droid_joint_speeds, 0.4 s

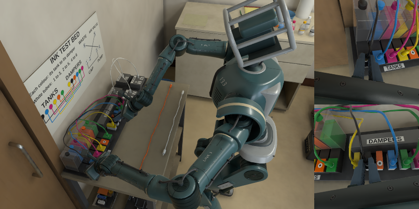R joints 98 -7 -121 74 54 -53 95, 594 104 66, 71 12 -69, 17 -99 0, 10. L joints 87 69 -105 88 90 -27 -1, 593 388 66, 67 -24 -70, -33 -94 0, 10. Torso joints 358. Base. Camera 142 836 986, 22 -67 -71, -96 -28 -3

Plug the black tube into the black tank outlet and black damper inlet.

[-0.08, -0.02, -0.02, -0.06, -0.06, 0.02, 0.02, 1.00, -0.08, -0.04, 0.00, -0.06, 0.02, 0.08, -0.04, 1.00, -0.001, 0.000, 0.000, 0.000]
